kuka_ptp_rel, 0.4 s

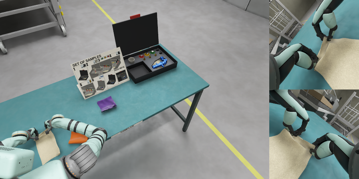R joints 38 33 -39 92 55 -62 52, 535 -92 11, -1 29 -96, 96 29 7, 0, tips 14 38 101, 18 47 104, 4 47 102. L joints 68 28 -77 86 54 -69 89, 526 -7 10, -2 -5 -100, -96 27 0, 0, tips 13 -39 100, 18 -46 103, 4 -48 103. Torso joints 285. Base. Camera -341 -273 1180, 57 -34 -75, -51 -86 0

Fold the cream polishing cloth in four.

R: PTP_REL {A1 -0.32, A2 0.11, A3 -0.01, A4 0.48, A5 -0.21, A6 -0.11, A7 0.26}
R: SET_thumb({thumb_x 0.3, thumb_y 1.2, thumb_z 0.0})
R: SET_index({index_x -0.4, index_y -1.5, index_z -0.5})
L: PTP_REL {A1 -0.24, A2 0.45, A3 0.02, A4 1.10, A5 -0.16, A6 -0.58, A7 0.63}
L: SET_thumb({thumb_x -0.2, thumb_y -1.3, thumb_z 0.1})
L: SET_index({index_x 0.0, index_y 1.3, index_z 0.1})
L: SET_middle({middle_x 0.0, middle_y 1.2, middle_z 0.1})
